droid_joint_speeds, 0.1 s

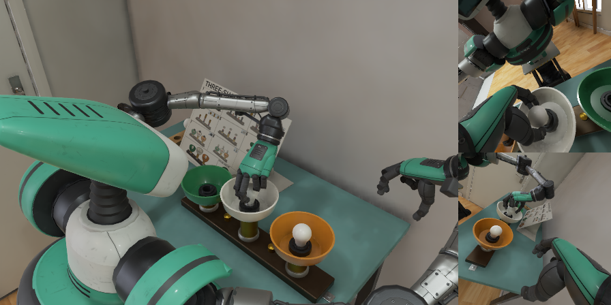R joints 107 57 -71 61 126 -99 -63, 540 -331 274, 2 14 -99, 18 97 15, 70, tips 15 5 124, 23 90 125, 6 89 125, -10 40 66, -21 39 60. L joints 118 13 -100 74 144 -102 -106, 417 -11 189, 1 1 -100, 98 19 2, 44, tips 16 -17 125, 24 -76 125, 6 -75 126, -10 -43 56, -22 -42 51. Torso joints 226. Base. Camera -137 -504 823, 57 59 -57, 71 -70 -1

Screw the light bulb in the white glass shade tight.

[0.03, -0.01, 0.01, -0.03, 0.00, -0.03, 0.00, 0.27, 0.000, 0.000, 0.000, 0.000, 0.000, 0.000, 0.000, 0.000, 0.000, 0.000, 0.000, 0.000, 0.000, 0.000, 0.000, -0.16, 0.72, 0.33, 0.75, -0.31, 1.05, 1.81, 0.37, 0.003, -0.014, 0.000, 0.000, 0.000, 0.000, 0.000, 0.000, 0.000, 0.000, 0.000, 0.000, -0.011, -0.010, 0.001, -0.011, 0.000, 0.000, 0.00]
